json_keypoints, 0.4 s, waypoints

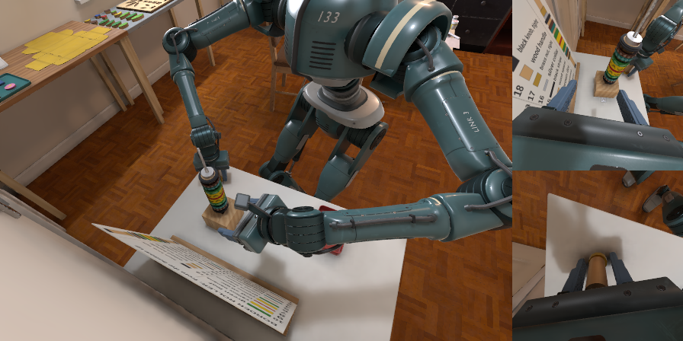R 427 -90 17, 0 0 -100, -83 56 0, 44. L 498 189 221, 27 -75 -61, -94 -34 0, 74. Base. Camera 580 454 728, -31 -53 -79, -80 59 -8
{"right": {"points": [427.1, -89.7, 136.9, 453.1, -108.1, 16.9, 400.5, -72.5, 16.9]}, "left": {"points": [464.8, 278.5, 293.6, 453.2, 172.9, 220.6, 541.8, 204.9, 221.0]}, "base": [0.0, 0.0, 0.000]}

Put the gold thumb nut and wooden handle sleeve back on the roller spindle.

{"right": {"points": [428.4, -89.3, 138.0, 445.4, -101.5, 18.0, 411.0, -78.2, 18.0]}, "base": [-0.1, -0.1, 0.000]}
